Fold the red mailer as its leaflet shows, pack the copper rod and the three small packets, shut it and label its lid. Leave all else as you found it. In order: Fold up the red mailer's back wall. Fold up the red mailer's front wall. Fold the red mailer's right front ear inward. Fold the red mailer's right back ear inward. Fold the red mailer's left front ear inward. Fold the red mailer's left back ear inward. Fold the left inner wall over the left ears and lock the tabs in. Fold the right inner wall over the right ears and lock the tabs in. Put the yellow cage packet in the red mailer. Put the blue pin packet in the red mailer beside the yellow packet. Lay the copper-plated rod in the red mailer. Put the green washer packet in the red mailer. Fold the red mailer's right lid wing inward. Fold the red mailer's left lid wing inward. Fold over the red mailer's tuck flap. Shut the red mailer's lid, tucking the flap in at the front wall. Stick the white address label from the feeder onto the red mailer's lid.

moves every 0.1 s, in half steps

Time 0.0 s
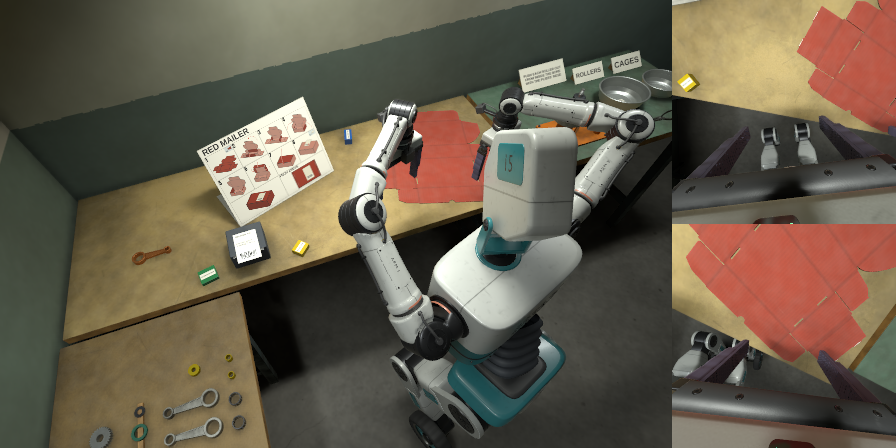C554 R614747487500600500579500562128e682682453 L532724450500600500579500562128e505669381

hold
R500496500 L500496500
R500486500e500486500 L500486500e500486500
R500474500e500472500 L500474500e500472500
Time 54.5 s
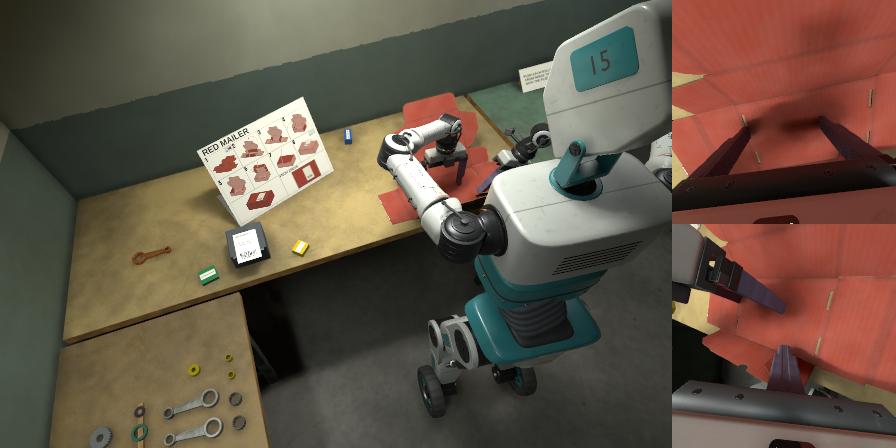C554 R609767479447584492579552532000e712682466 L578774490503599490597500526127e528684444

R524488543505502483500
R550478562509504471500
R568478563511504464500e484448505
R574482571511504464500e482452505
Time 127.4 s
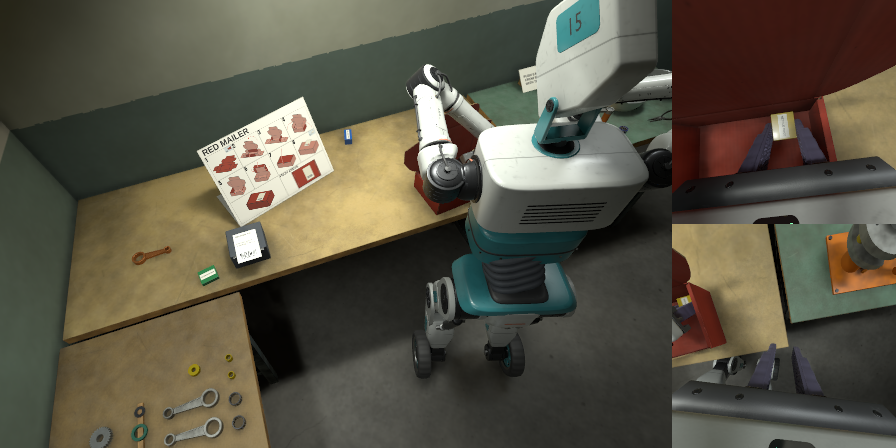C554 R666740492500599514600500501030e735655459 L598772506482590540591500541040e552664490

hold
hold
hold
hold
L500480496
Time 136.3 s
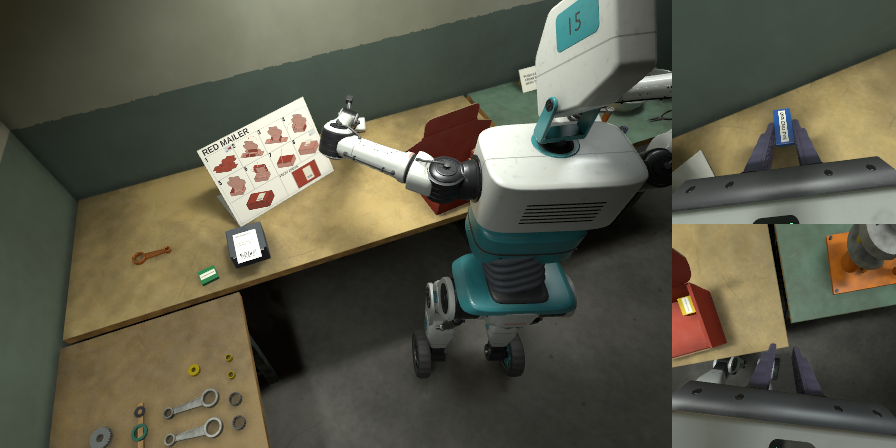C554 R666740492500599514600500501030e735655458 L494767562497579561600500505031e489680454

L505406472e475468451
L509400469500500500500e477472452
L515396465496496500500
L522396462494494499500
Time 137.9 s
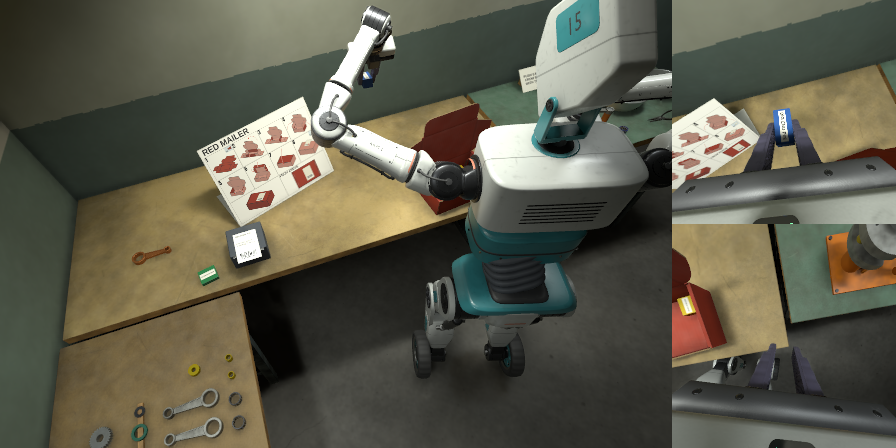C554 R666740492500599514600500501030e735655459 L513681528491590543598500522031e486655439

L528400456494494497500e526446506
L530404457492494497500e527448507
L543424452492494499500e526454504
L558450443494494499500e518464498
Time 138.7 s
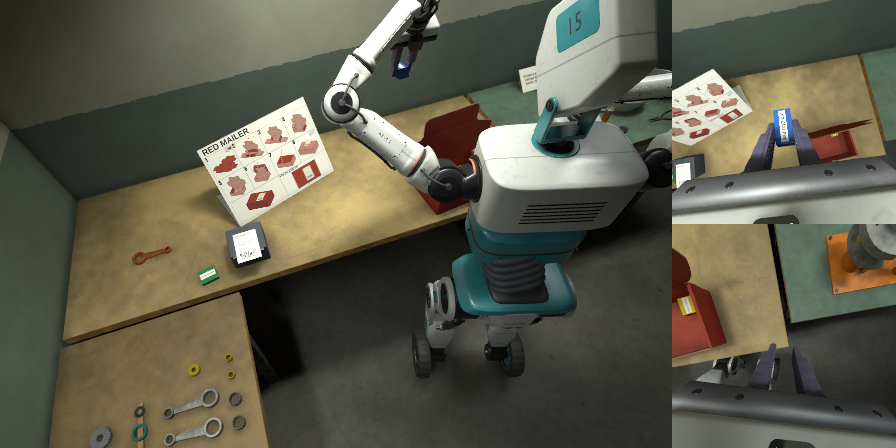C554 R666740492500599514600500501030e735655458 L538662502489593534596500529031e495639439

L583498428494496497500e520468496
L585498428494496497500e526464497
L585498428494496497500e530462499
L583498430494496497500e534460497
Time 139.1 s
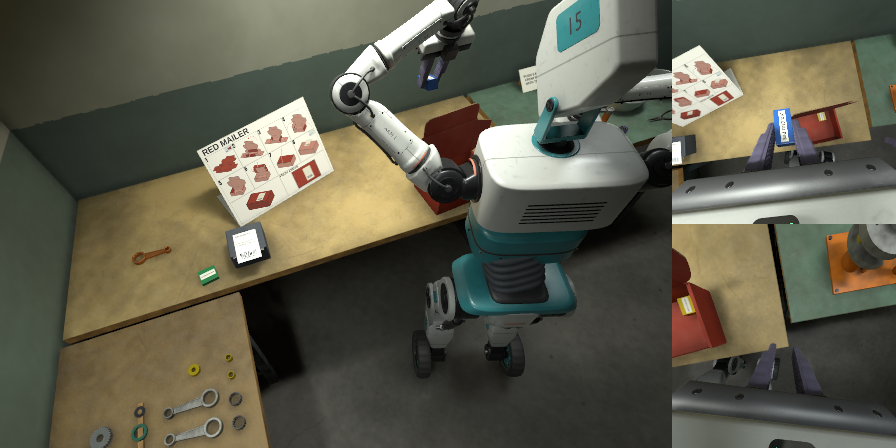C554 R666740492500599514600500501030e735655459 L553662489489594531595500532031e500632438

L581500431494496497500e536460497
L576504439e536464497
L548502462496498498500e522478498
Le508492499
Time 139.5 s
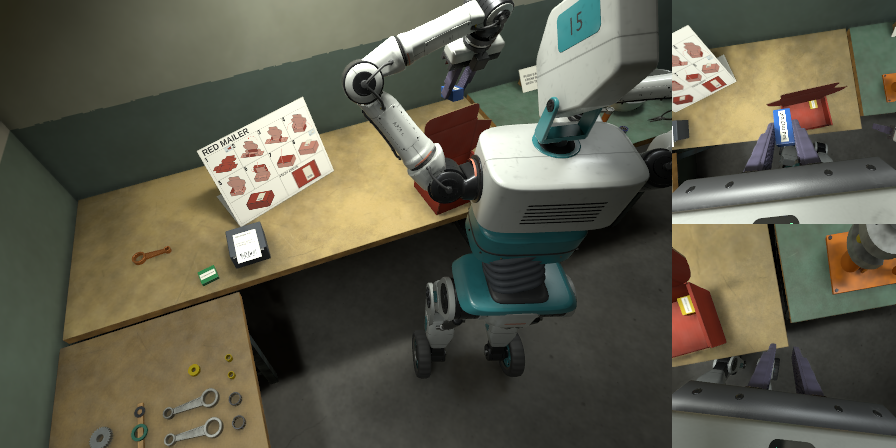C554 R666740492500599514600500501030e735655459 L568663476489596527594501534031e507624438

hold
L500498502
hold
hold
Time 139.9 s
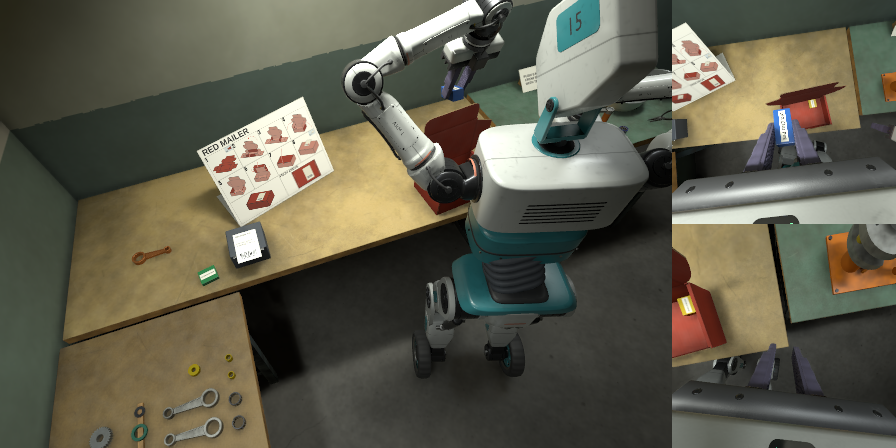C554 R666740492500599514600500501030e735655459 L568663476490596527594500534031e507624438

hold
L502498500
hold
L502496498502500500500
hold
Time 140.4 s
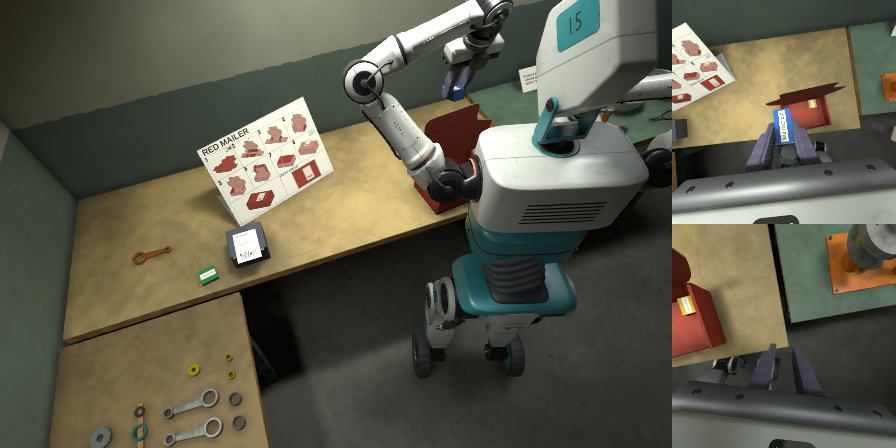C554 R666740492500599514600500501030e735655458 L568663476490596527594500534031e507624438

hold
L516530500498500500500
L530564503498498500500
L529586513498498500500e504508524
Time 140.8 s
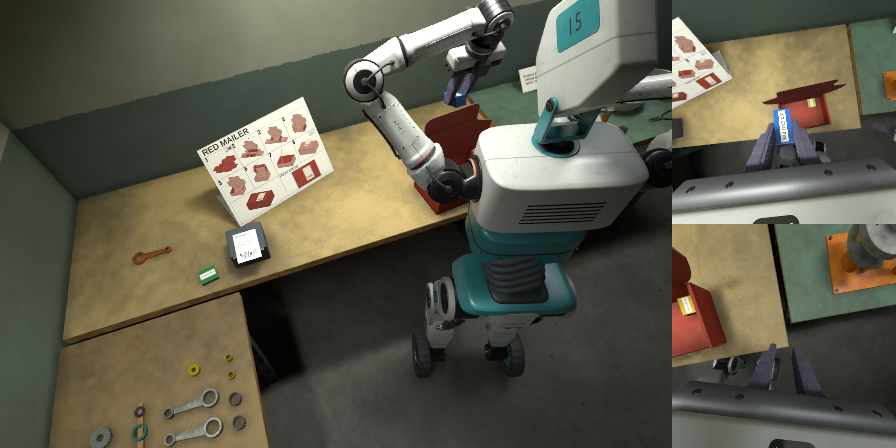C554 R666740492500599514600500501030e735655458 L571670477490596527594500535031e508625440

L522594520496498498500e501512528
L516598524496498498500e503516534
L516598526496498498500e508516539
L518600526498496498500e514518544
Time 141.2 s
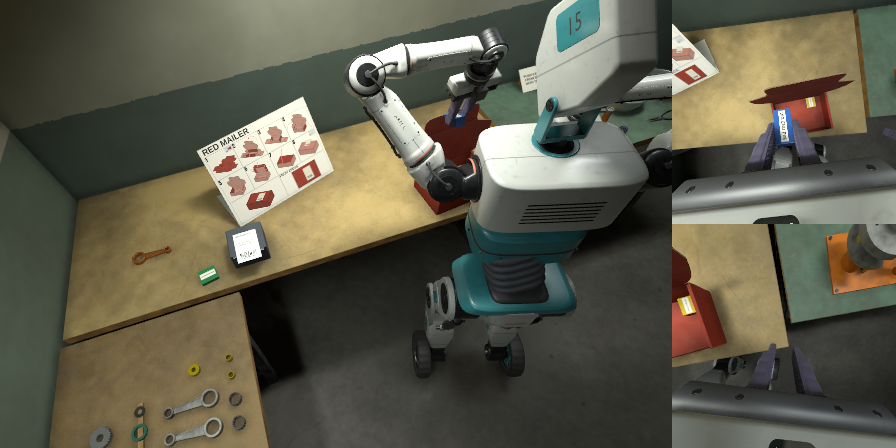C554 R666740492500599514600500501030e735654459 L576692482490597524593500536031e509628448

L520600526498496498500e518518546
L518598526e523518548
L517598528498498500500e525522553
L518600526496498500500e531526555
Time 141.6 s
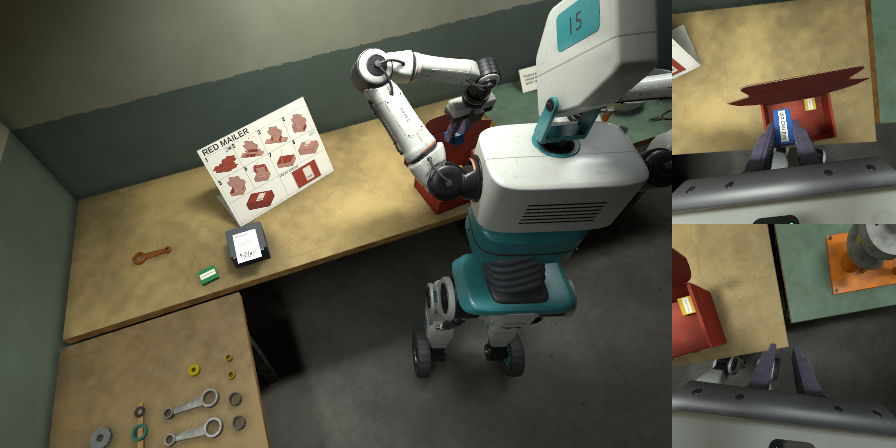C554 R666740492500599514600500501030e735655459 L580715488491597522592500538031e514632459

L518600526496498498500e533530555
L517598528498498498500e533534555
L517598528498498498500e537540554
L514594523e534540547
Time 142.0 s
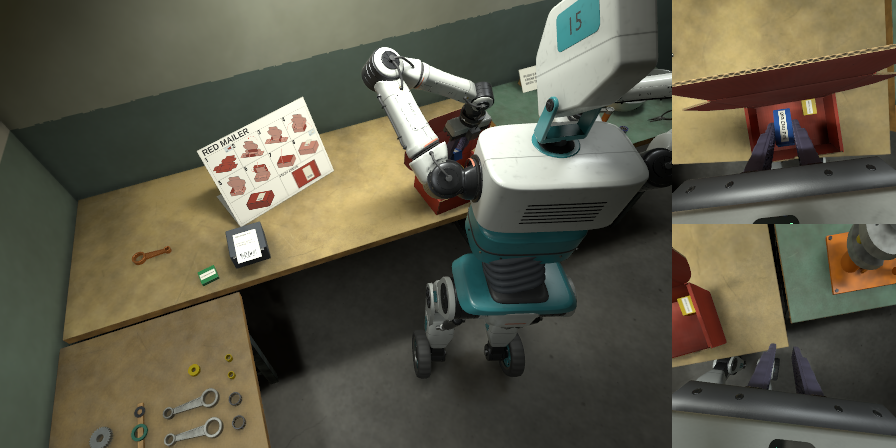C554 R666740492500599514600500501030e735655459 L583737493491598520592500540031e522640471

L508588519500498500500
L503582514500498500500
L499578510
L497570508
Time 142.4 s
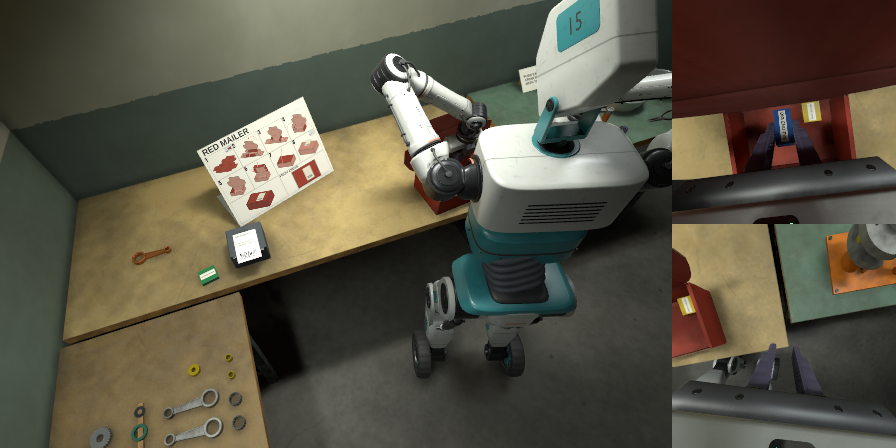C554 R666740492500599514600500501030e735654459 L585757496491598519591500541031e527650480

L498564504
L500556504
L500546502e496552516
L500530502e491542509
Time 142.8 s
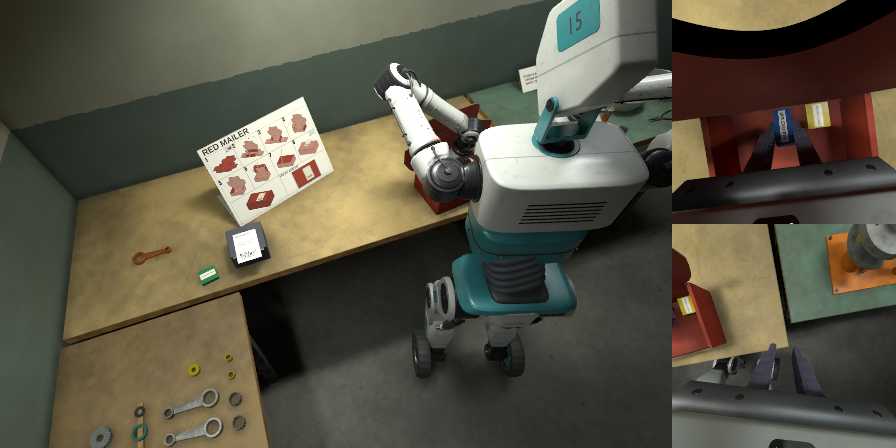C554 R666740492500599514600500501030e735654459 L584769497491598519591500541031e529660484

L496522498e498522504
L498512500
hold
hold
L500506498498500500512
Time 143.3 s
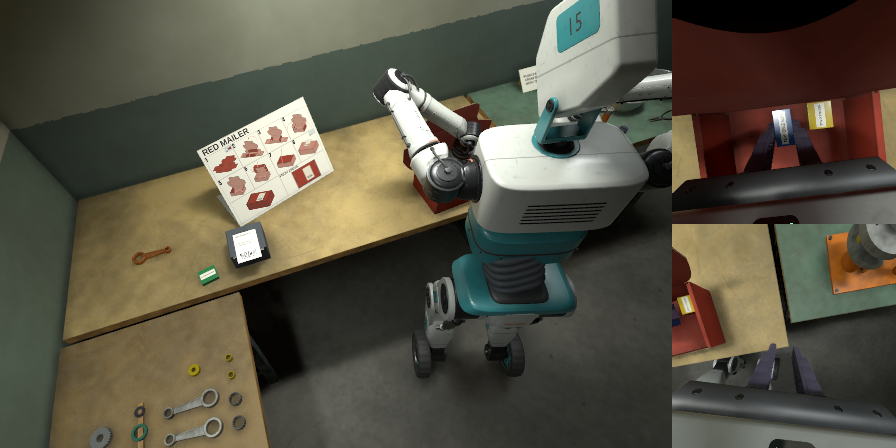C554 R666740492500599514600500501030e735655458 L584772497491598520591500541031e529663485

hold
hold
hold
L500500500
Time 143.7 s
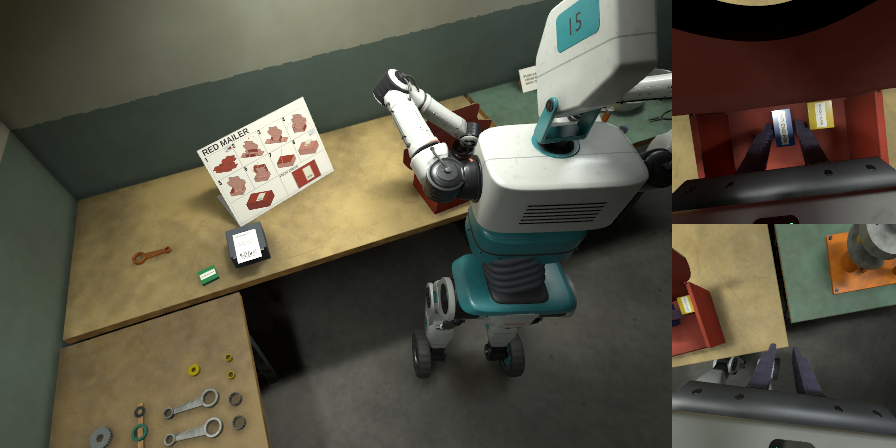C554 R666740492500599514600500501030e735655458 L584773497491598519591500541043e529663485

hold
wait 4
L498500500
hold
hold
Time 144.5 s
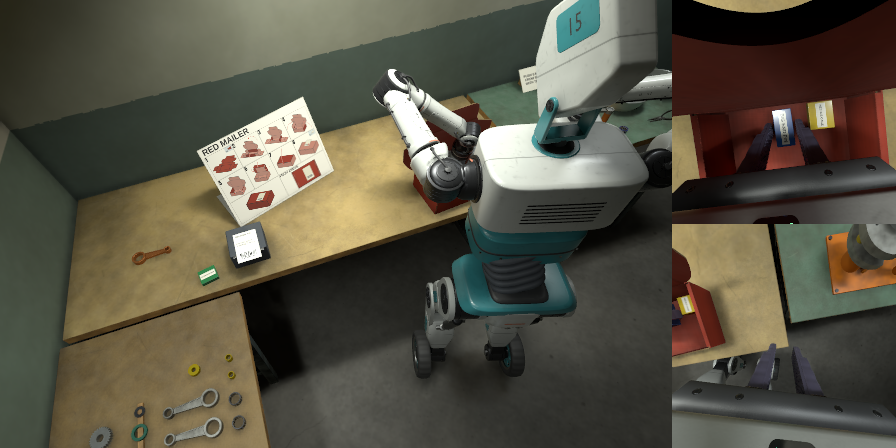C554 R666740492500599514600500501030e735655458 L584773497491598519591500541043e528663485

hold
L500480500
L500458498
L502440496
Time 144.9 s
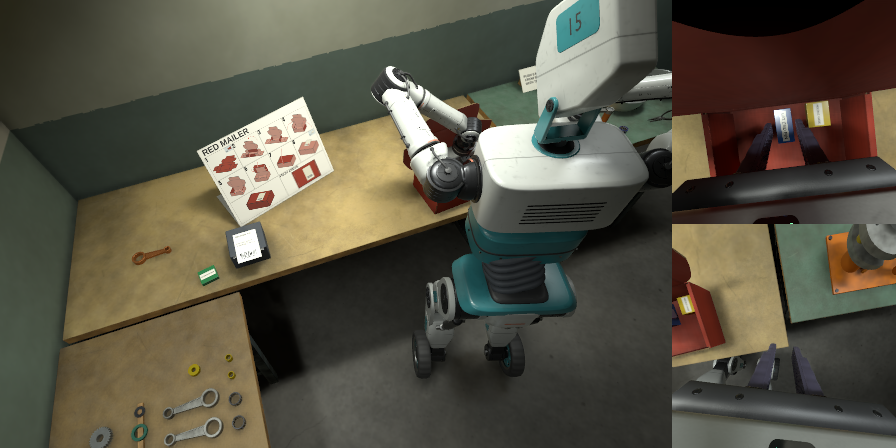C554 R666740492500599514600500501030e735655458 L584767497491598519591500541043e527660484

L502428496
L501414494500502500500
L499410486498508500500e477444466
L497422468496526500500
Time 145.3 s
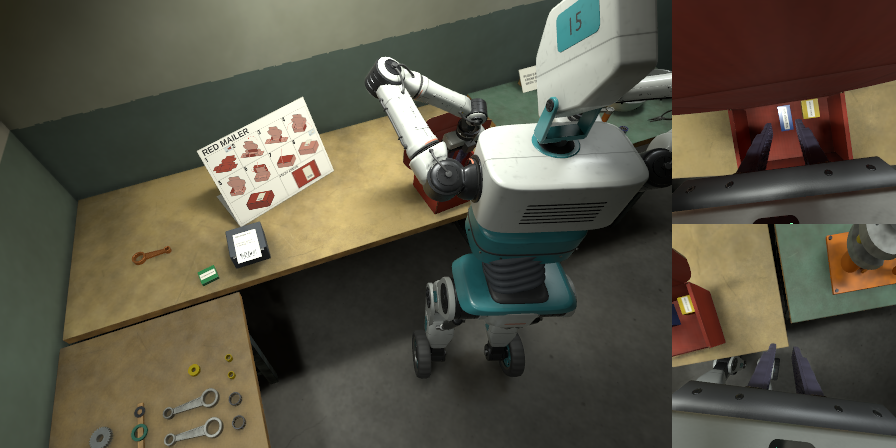C554 R666740492500599514600500501030e735655458 L584748495493598519593500536043e523650478

L492440453492544499500
L489460447490550499500
L488474453492546499500
L493488471496528500500
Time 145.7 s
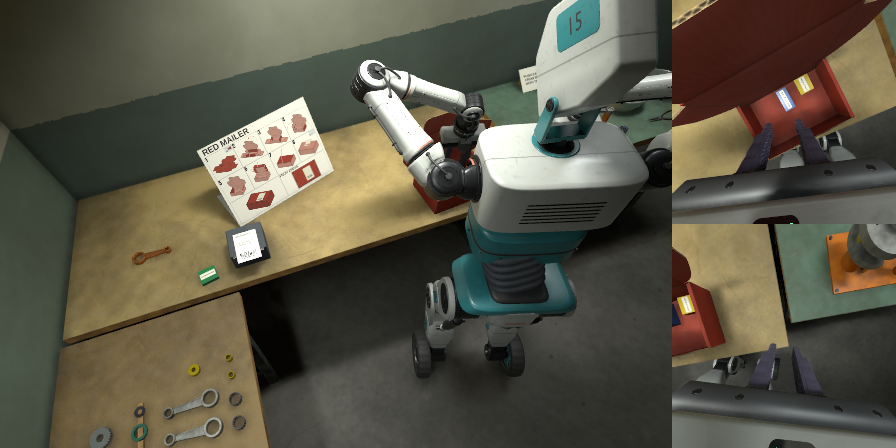C554 R666740492500599514600500501030e735655459 L582740484500599515600500502043e513646470

L497496490498510500500
hold
hold
hold
B497500505
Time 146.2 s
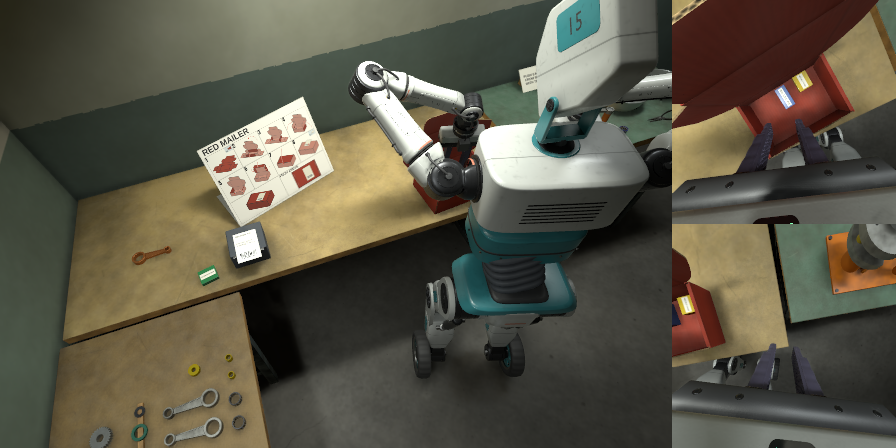C554 R666740492500599514600500501030e735654458 L582740484500599514600500500043e512647469

B493500512
B489500521
B485500530
B481499538
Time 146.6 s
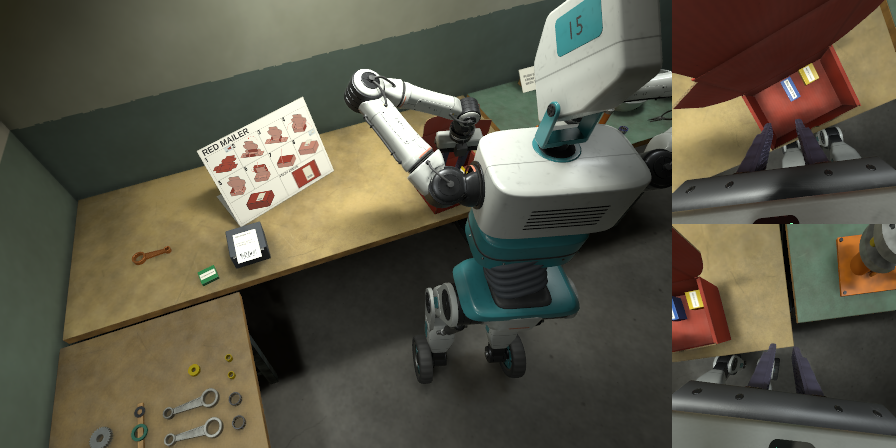C554 R662740491499599514600500505030e732654461 L578740478499599514600500505043e508647458

R498500500 B477499545
B473499552
L498500498 B470498559
B467498565
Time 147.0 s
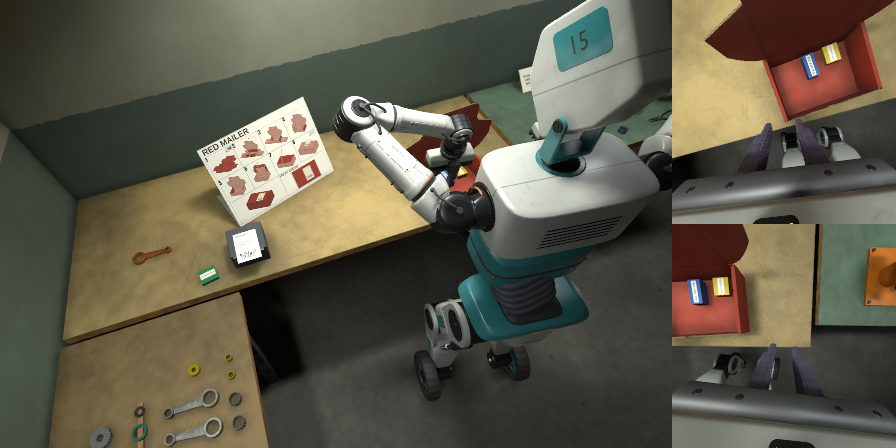C554 R647740485497599514598500522030e722654467 L567740459497599514598500522043e501647429

B464498570
B462497574
L500500500500498500500 B461497577
R500500500 L500500500 B460497579
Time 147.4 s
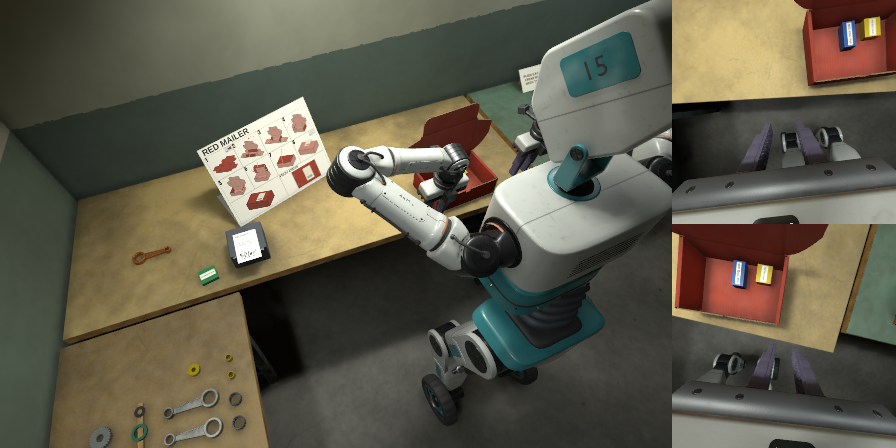C554 R630740473494599513590500543030e707654473 L557740430494599513590500544043e500647386

B459497581
B459497582
B459497581
B460497579
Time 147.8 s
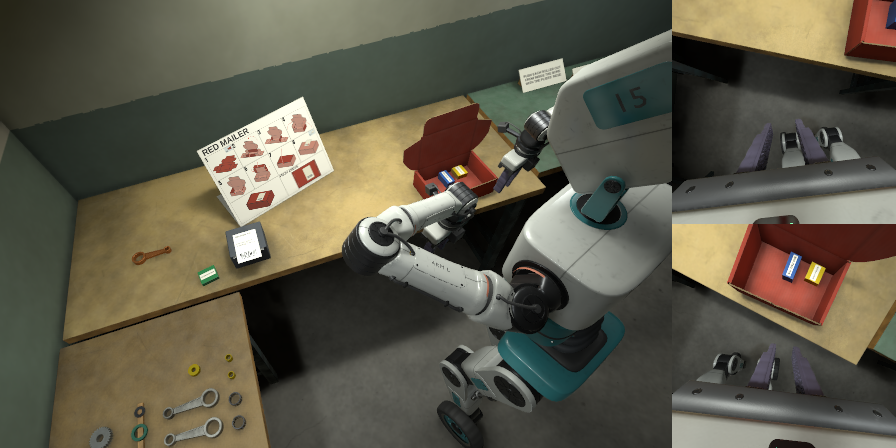C554 R616740459492599511579500562030e688654475 L554740400491599511578500562043e510647340

B461497577
B462497574
B464498570
B467498565
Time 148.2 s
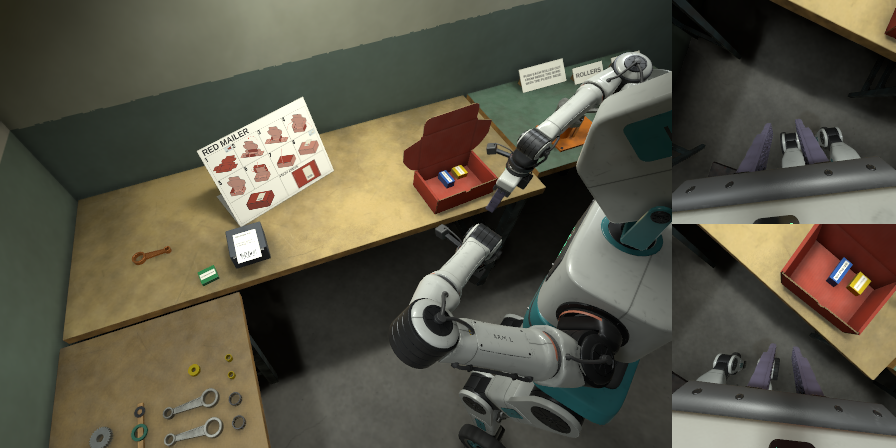C554 R604740438489599509560500580030e672654473 L560740366489599509560500580043e529647301

B470498560
B473498553
R501500502 L501500502 B477499546
B481500538
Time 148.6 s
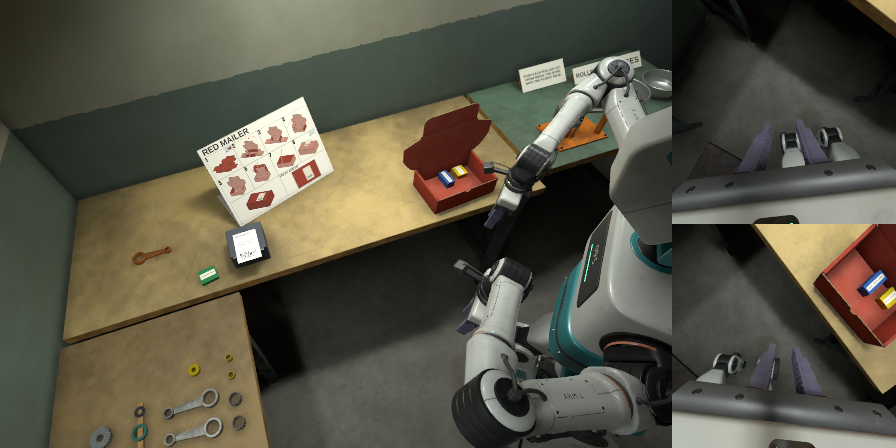C554 R600740424488599507546500589030e661654470 L568740345487599507545500589043e548647276

B485500530
B489500522
R501500502 L499500503 B493500513
L499500503500502500500 B498500506
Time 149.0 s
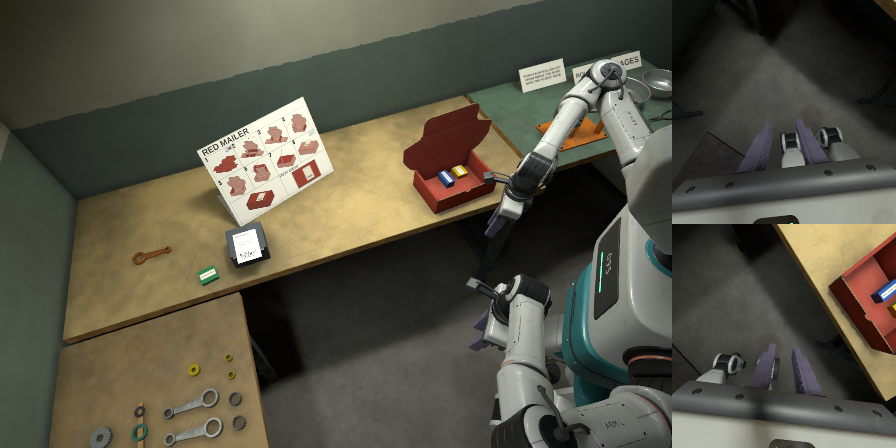C554 R598740418487599506540500592030e656654467 L572740337487599506539500592043e557647267

B505500508
B513500518
B520500531
B528501543
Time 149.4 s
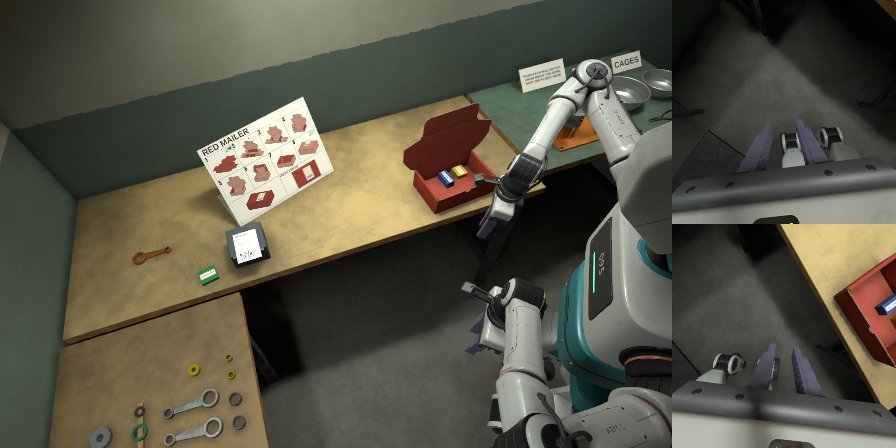C554 R590740416487599505535500594030e645655469 L568740334486599505535500594043e556647263

B534502554
B540502562
R498500498 L500500498 B544503569
L500500498 B546503573
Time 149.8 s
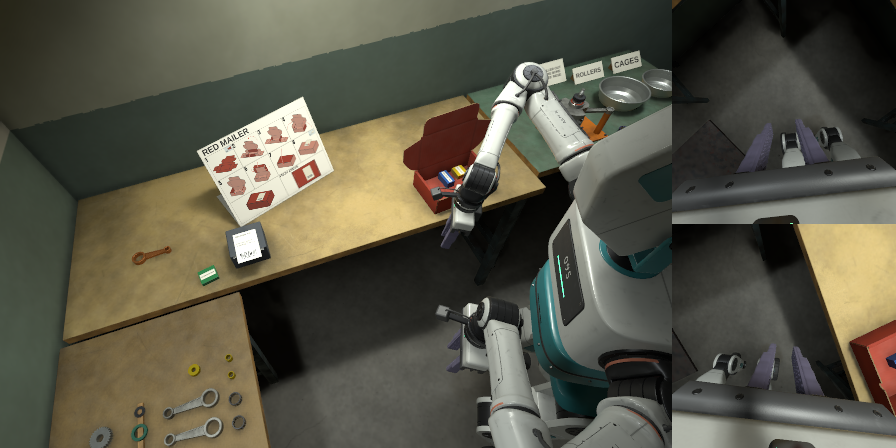C554 R565740409486599503520500598030e605654469 L555740325486599503520500598043e555647251

B547503576
R500500498 B548503576
B547504573
B544503569
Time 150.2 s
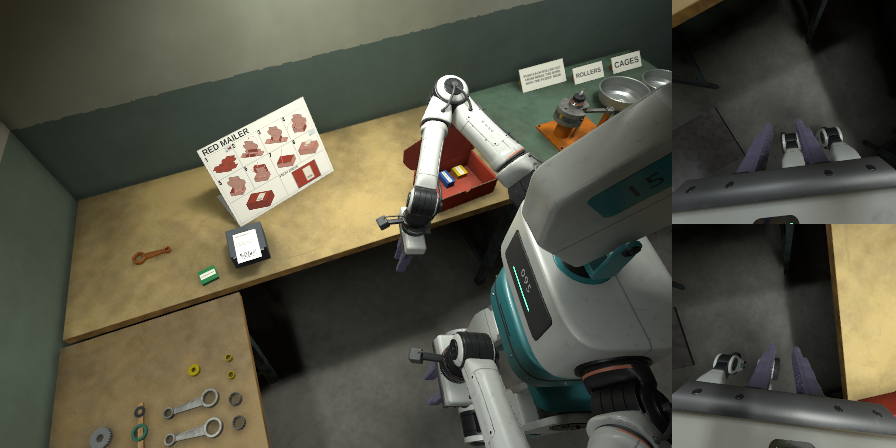C554 R526740388486599499494500600030e556654459 L539740305485599499494500600043e558647235

B540503563
B535502555
B529501545
B521501534
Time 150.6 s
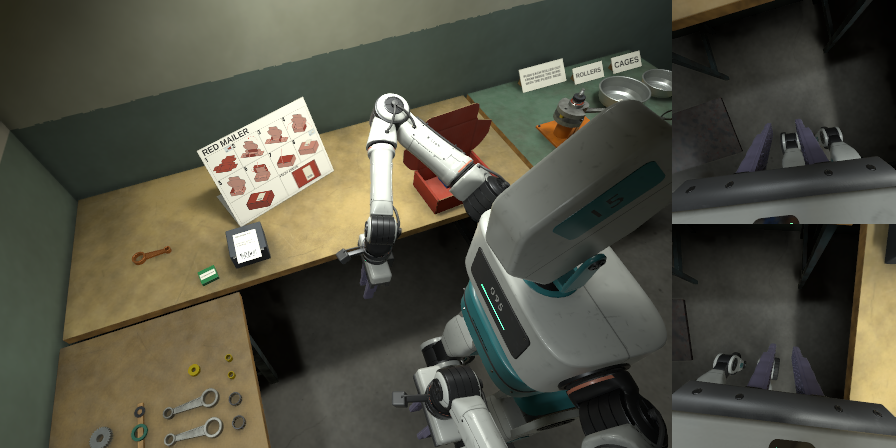C554 R504740369487599497477500597030e521654444 L531740289486599497477500597043e562647224

R501500503 B513500522
R503498503 L501500503 B506500509
B504500497
B509500486
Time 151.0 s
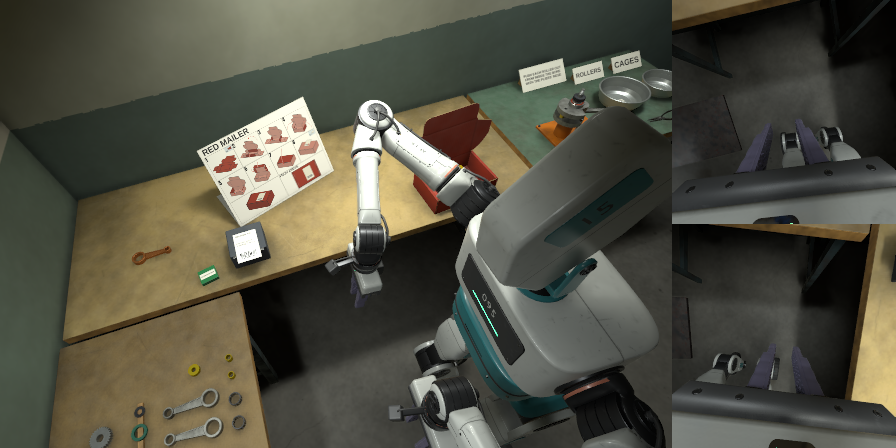C554 R500740365486599496474500596030e514654440 L529740286486599496474500596043e562647222

B518499477
R497502501 B527499468
L496500501 B535499459
B541499451
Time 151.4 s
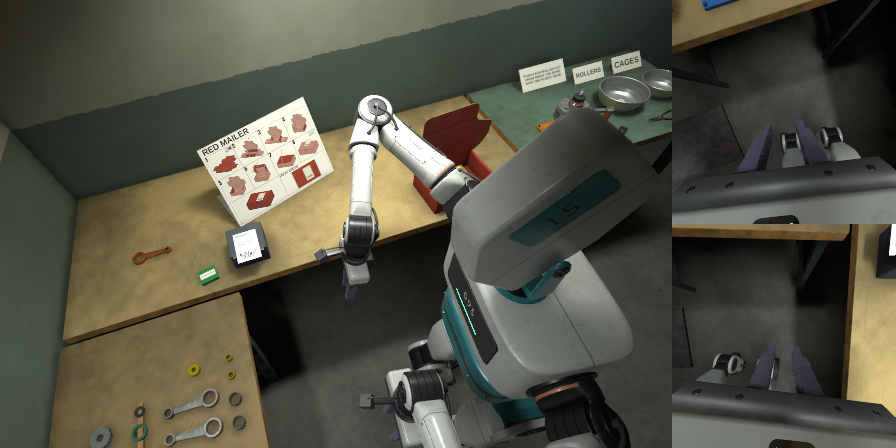C554 R494740371486599497481500598030e513655446 L517740289486599497481500598043e540647223

B547498444
B552497437
B556496431
R500502502 B560496427
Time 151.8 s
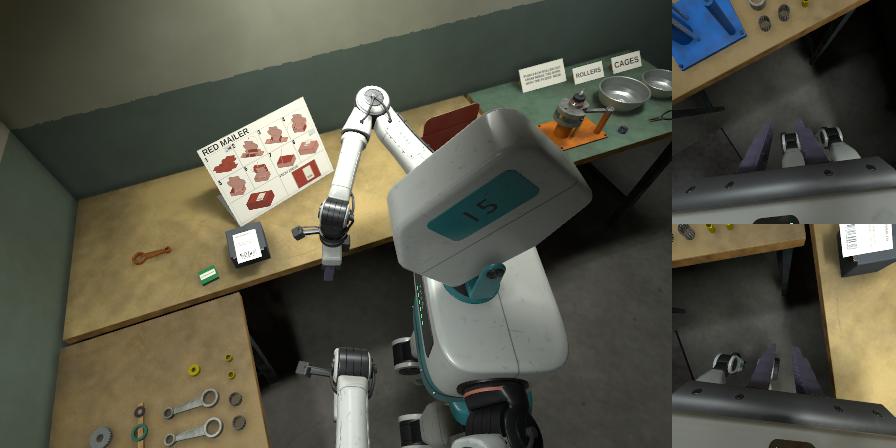C554 R478740388486599500502500600030e513655456 L484740303485599500502500600043e497647233

L500500502 B563495423
B564495421
B565495420
B565495420
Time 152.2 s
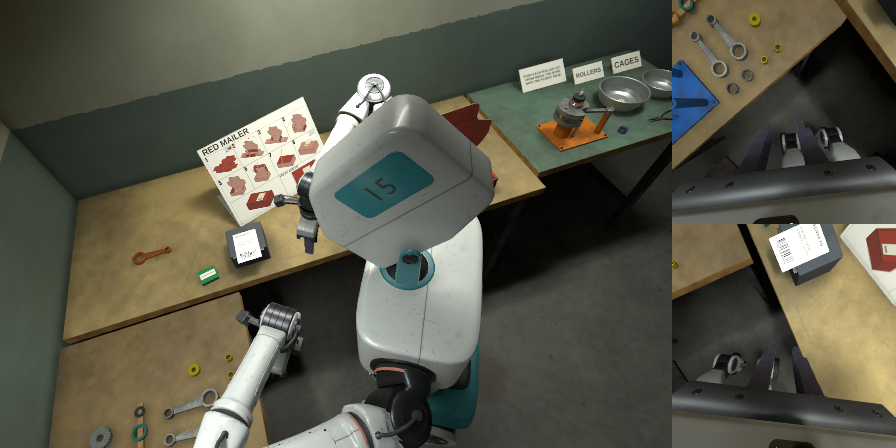C554 R466740408486599503522500597030e515655469 L455740324486599503522500597043e447647256

B564495421
R500500502 B562496424
B559496428
B555496433
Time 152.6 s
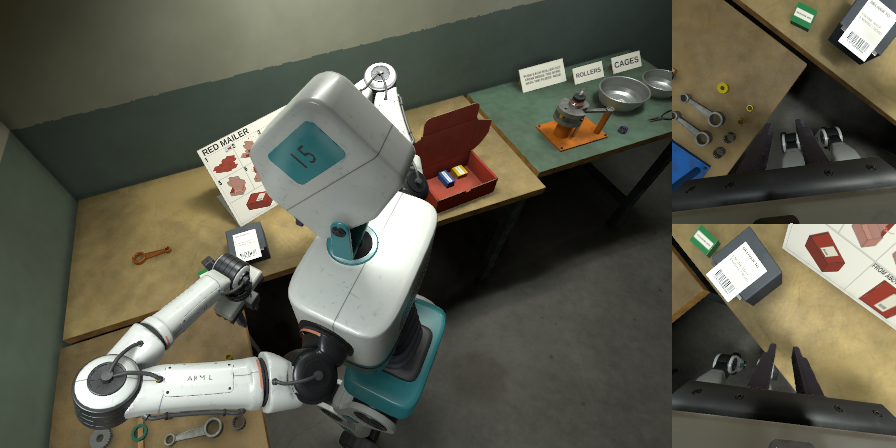C554 R458740436488599507547500588030e521655481 L425740358487599507547500588043e404647290

B550497438
L502500499500500500500 B544498445
B538499453
B532499461
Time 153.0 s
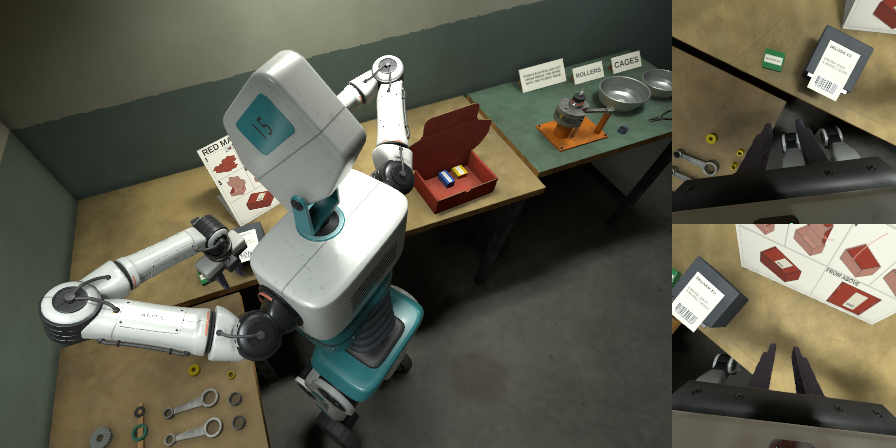C554 R457740455489599508561500579030e526655489 L411740384489599509562500579043e379647320

R499500498 B525499470
B517499480
B508500489
R500498497 L500498497
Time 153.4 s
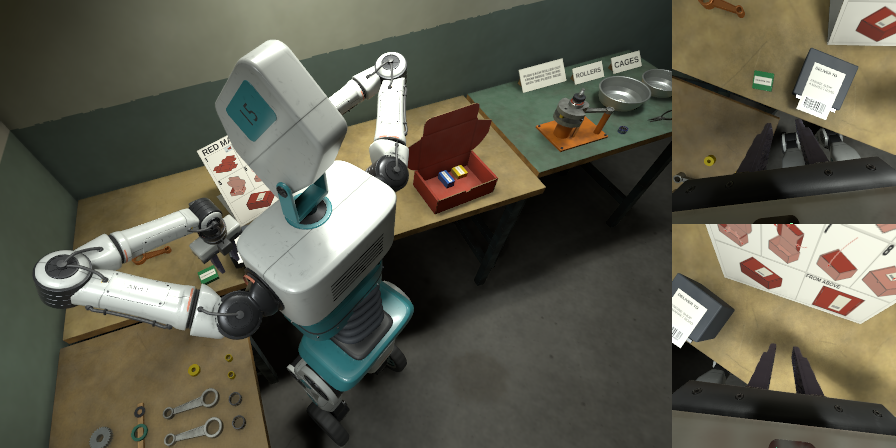C554 R457740463490599509567500575030e529655492 L407740395490599509567500574043e370647333

hold
hold
hold
hold
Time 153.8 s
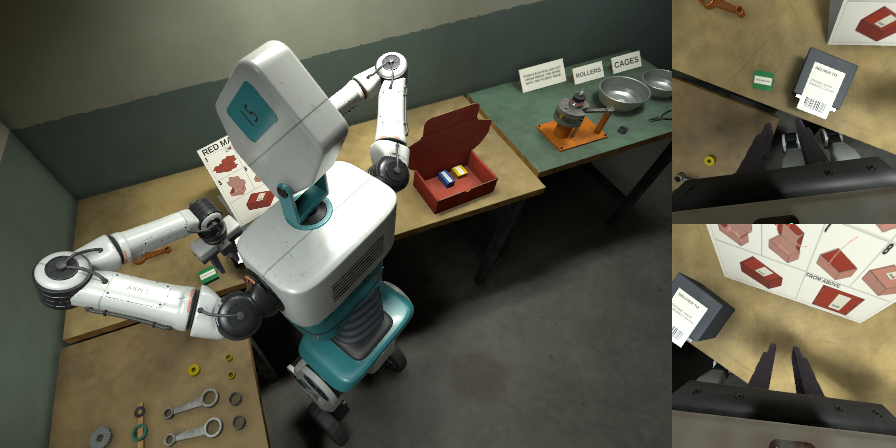C554 R458740463490599509567500575030e529655491 L407740395490599510567500574043e370647333

hold
L474504515502488503500
L442508533503474508500
L421512544504466509500
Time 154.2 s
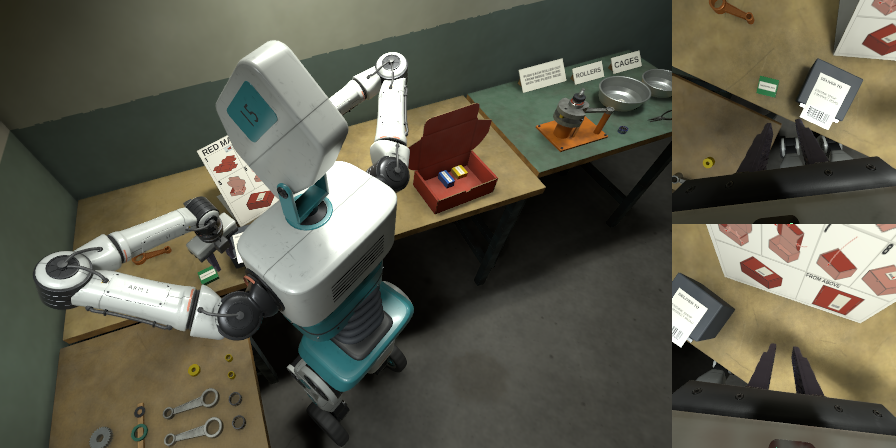C554 R458740463489599509567500575030e528655491 L403740397487599510562500578043e370648334

L410514553506460511500e499506526
L402514556507456512500e502504536
L402512556507456512500e503508540
L401512554505456514500e505510546
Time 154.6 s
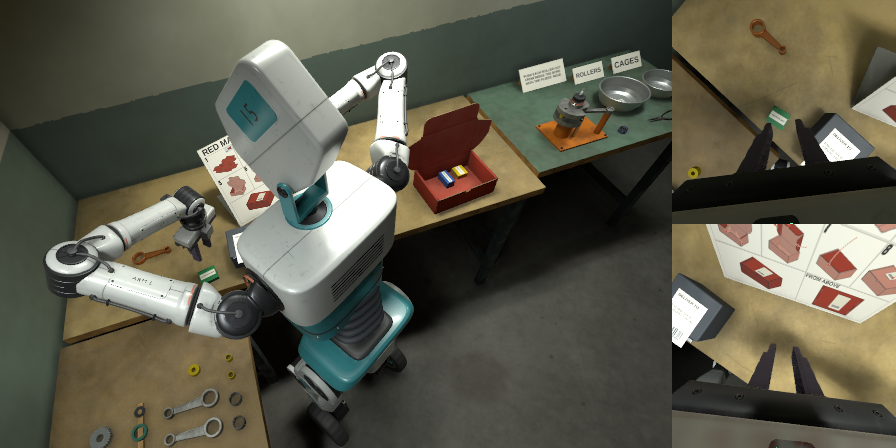C554 R458740463489599510567500575030e528655491 L383743408477597508535501594043e370649341

L402514553502456513503
L402514553502456513500
L402512553501458514500
L402512553499458516500
